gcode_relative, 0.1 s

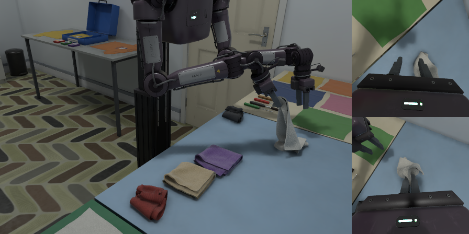R 487 56 983, 51 31 -80, 53 -85 0, 4. L 537 250 926, 21 0 -98, 69 -71 15, 44. Base. Camera 785 -1006 1425, -54 72 -45, 80 61 2

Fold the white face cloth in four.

T1 G91 G1 X-10.5 Y-5.8 Z-9.3 A-0.2 B0.7 C0.0 S5.5
